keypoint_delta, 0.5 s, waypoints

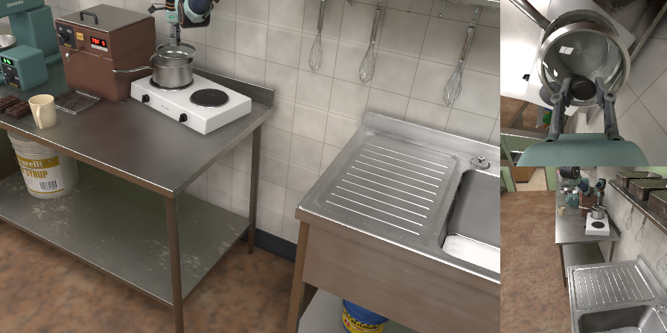R -276 713 1930, 0 100 0, 15 0 99, 39. Base. Camera 932, 2 56 82, 100 -4 0

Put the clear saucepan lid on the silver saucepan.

R477520499502501508499501490
